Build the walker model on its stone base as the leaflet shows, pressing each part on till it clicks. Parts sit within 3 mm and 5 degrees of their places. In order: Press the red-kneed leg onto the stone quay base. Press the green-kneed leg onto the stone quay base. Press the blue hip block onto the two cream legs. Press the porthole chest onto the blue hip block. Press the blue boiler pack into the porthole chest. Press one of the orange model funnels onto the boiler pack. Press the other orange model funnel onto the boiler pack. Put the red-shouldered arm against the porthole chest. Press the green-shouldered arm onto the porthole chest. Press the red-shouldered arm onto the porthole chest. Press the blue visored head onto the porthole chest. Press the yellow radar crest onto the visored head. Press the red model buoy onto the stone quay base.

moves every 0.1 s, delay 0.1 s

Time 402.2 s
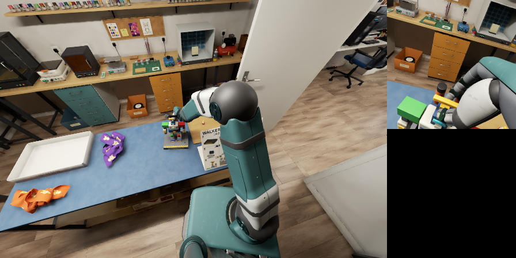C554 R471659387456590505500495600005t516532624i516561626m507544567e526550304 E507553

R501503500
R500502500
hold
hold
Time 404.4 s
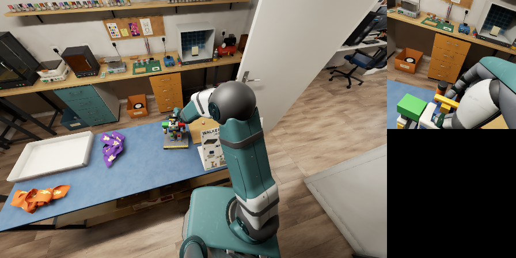C554 R471660387457590506498493600016t515525624i516569626m507543573e525551304 E507553

hold
R501489500500498498500m499501501
R502479500501495495500
R501476500501490489500
R498479500501485484500t500505500i500494500
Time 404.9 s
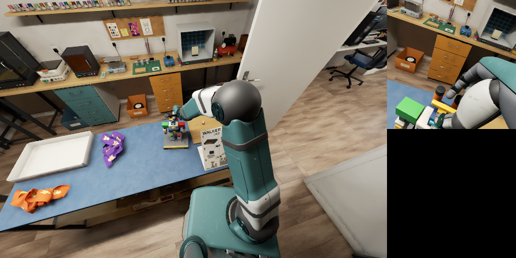C554 R472655387462592505493492599017t515525624i516569626m506544574e527549302 E507553

R495482501502481481500
R495485501502479481500i500494500
R495489500502480482500t500504500i500493500
R495493500501482485500t500504500i500494500
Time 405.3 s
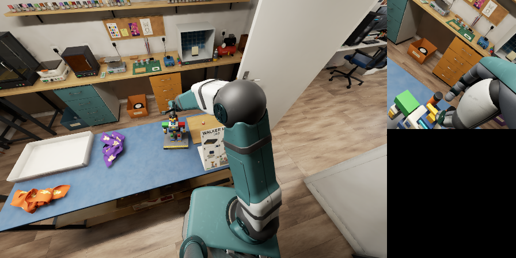C554 R471649387487599500465495593009t515529624i516564626m506544574e527547300 E507553

R496502500501486489500i500493500
R497508500500490492500t500504500i501493500
R498507500500495496500t500504500i501493499
Rt500504500i501494499
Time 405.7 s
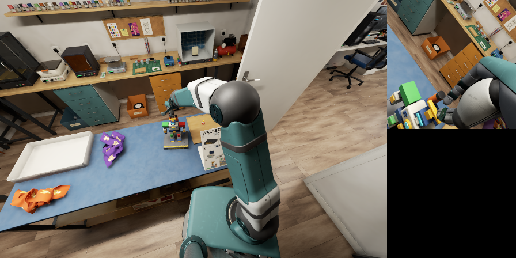C554 R470650387502600500448501585001t515534624i516556626m506544574e526548301 E507553

Rt499504500
Rt500504500
R500501500t500505500
R501506499t500505500
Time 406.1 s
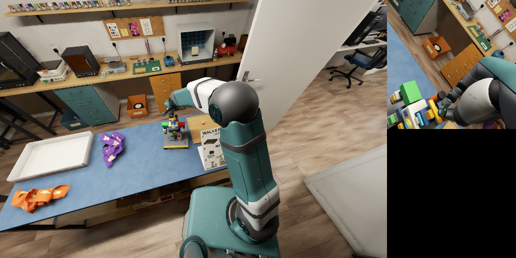C554 R470650387502600500447501585000t515538625i517551625m506544574e525548301 E507553

R501511499t500502499i500498499
R501512500t501504498i501495498m500500499
R501511500m501500497
R501510500i501495499
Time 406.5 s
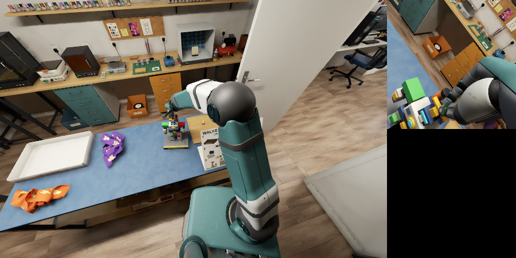C554 R470654387502600500447501585000t515539624i517551625m506544574e525550303 E507553

R500509500t500504499m500500497
R500512499t500505499m500500497
R501515499
R502516499
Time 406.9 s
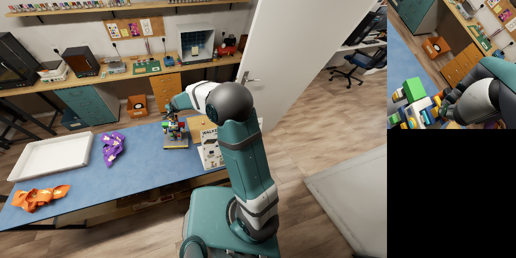C554 R470655388501600501447499585000t515538625i517548625m506544570e524551304 E507553

R502517499t500509498i500497499
Rt501511497i501495498
Ri501496498
Rt501508498i500499500m500500501
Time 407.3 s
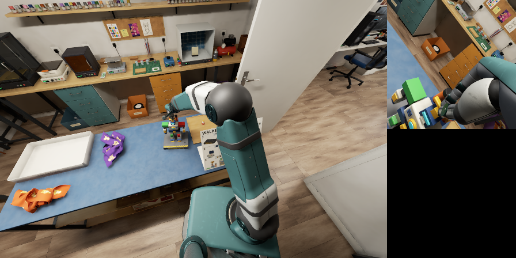C554 R469656388500600502448499585000t515538625i517548624m506544569e523551305 E507553

Rt502521493i502487494m500500499
Rm500500497
hold
R502516498i502484493m500500497
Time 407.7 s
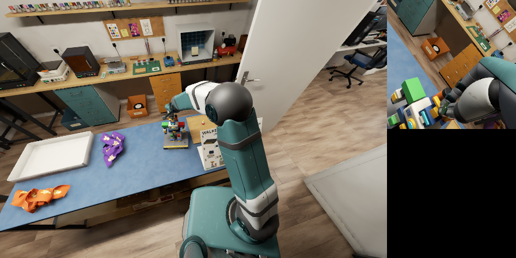C554 R469655388500600502448499585000t515539625i518548625m506544567e523551305 E507553

R501509497m500500497
R501501498
R501492500t501503500i499502501m500500501
R502484500m500500505
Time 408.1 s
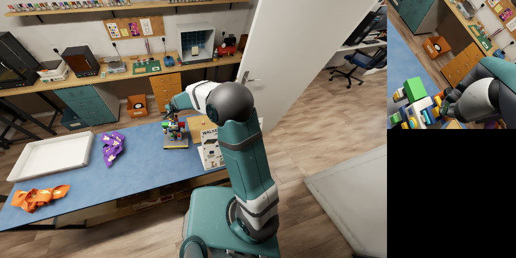C554 R470655387501600500447501585000t514540625i517548625m506544564e524550303 E507553

R502486500m500500507
R501494500t501504499m500500507
Rt502508498i501496499
Rt502508497m500500502
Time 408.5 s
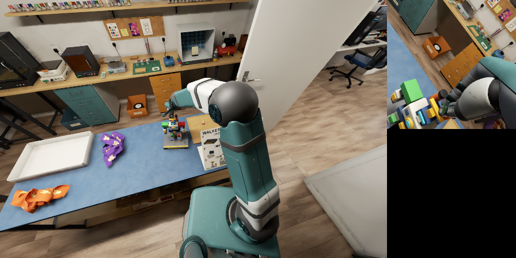C554 R470651387502600500447501585000t514539626i517551625m506544572e525549302 E507553

Rt502509497i501495498
Rt502510497i501493498m500500498
Rt502512496i502490496m500500497
Rt501506498i500496499m500500497
Rt501505498m500500497
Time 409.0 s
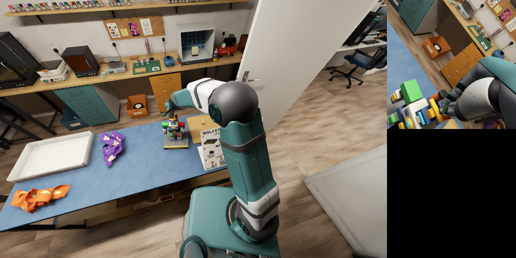C554 R470651387502600500447501585000t514541625i518551626m506544570e525549302 E507553

Rm500500497
Rt501504499i501497499m500500499
Rt501505498i501497499
Rt501504498i501498499m500500502
Rt501502499i500501500m500500503
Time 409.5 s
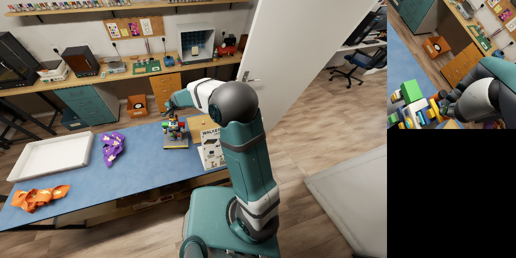C554 R470651387502600500447501585000t514540625i517550625m506544568e525549302 E507553

Rt501502499i500502500m500500504
Rt501503499
Rm500500502
hold
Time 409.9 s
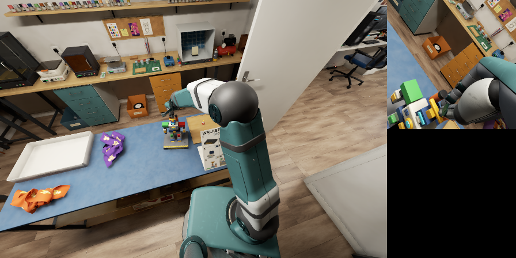C554 R470651387502600500447501585000t514538625i518549625m506544572e525549302 E507553

Rt501504499i500502500
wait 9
Rt501503499
hold
hold
R507501507501499499500
R516503515503499497500t501504498
R525511524505497495500
R531519529507495493500
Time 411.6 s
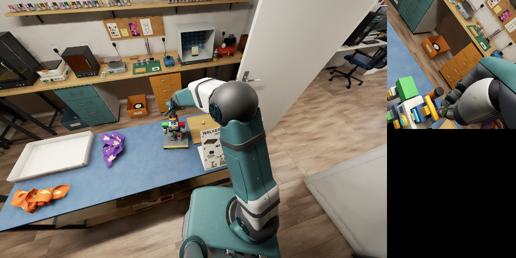C554 R473651390504600502447500585000t514538624i518549625m506544573e526549303 E507553

R536526531508494492500t500498500i499508502
R539529531509494491500t500488500i498519502m500500501
R541531530508494491500t500482500i497527502m500500502
R541533529508495491500t500483500i498520499
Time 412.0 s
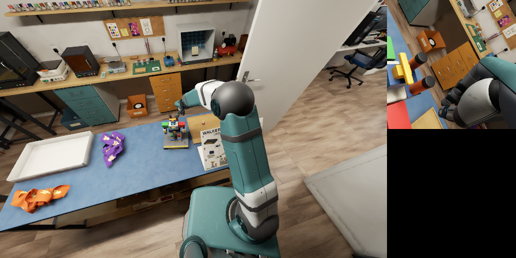C554 R487661403514598513440498580000t514536624i517555627m506544573e528555311 E507553

R541535527508495491500t500490500i499510498
R541537525507495490500t501497500
R541538523507495491500
R539540520506496491500i500499500
